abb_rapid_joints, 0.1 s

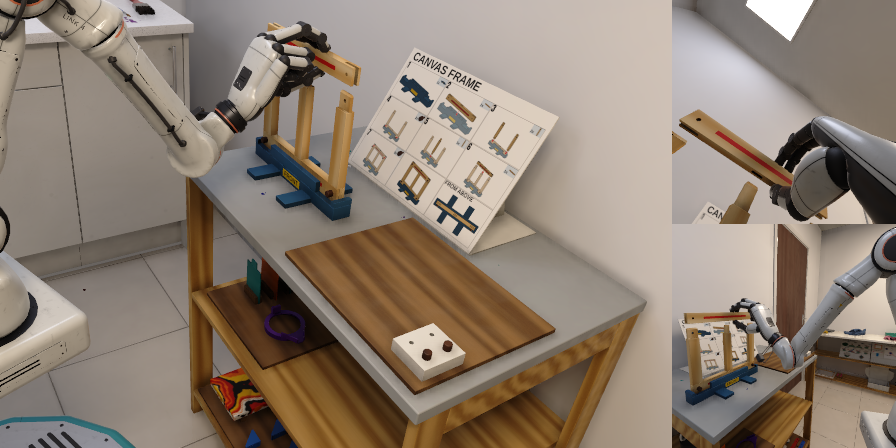R joints 10 15 130 44 -113 32, 700 -126 293, 95 -31 1, 0 0 100, 27, tips 21 42 176, 33 90 178, 9 91 178, -14 61 80, -31 60 72. Torso joints 374. Base. Camera -251 -862 671, 70 48 -52, 61 -79 10
MoveAbsJ [9.8,14.7,130.4,43.7,-113.3,32.5], vmax, fine, tool0;
g_MoveTo 27.4;
Set_thumb [20.8,41.9,175.8];
Set_index [33.2,90.5,177.8];
Set_middle [8.9,90.7,177.6];
Set_ring [-14.1,60.9,79.6];
Set_little [-31.4,59.7,72.5];
Set_torso [374.1];
Set_base [0.0,0.0,0.0];

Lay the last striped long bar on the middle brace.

MoveAbsJ [9.5,16.3,130.2,46.3,-116.9,34.3], vmax, fine, tool0;
g_MoveTo 12.7;
Set_thumb [24.3,79.0,161.8];
Set_index [30.4,71.7,171.7];
Set_middle [8.0,71.8,170.2];
Set_ring [-14.4,60.6,79.0];
Set_little [-30.9,59.7,72.5];
